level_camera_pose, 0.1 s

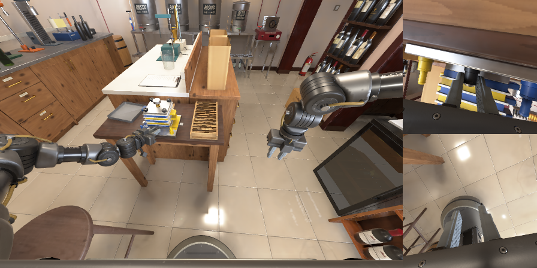R 300 456 321, 0 100 0, 97 0 -26, 30. L -262 540 558, 35 33 88, -93 0 37, 21. Base. Head 0 46. Camera 1401, 0 72 70, 100 0 0
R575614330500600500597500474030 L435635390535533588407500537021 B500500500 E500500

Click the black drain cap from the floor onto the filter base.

R575614331500600500597500474030 L435639390534536587407500537000
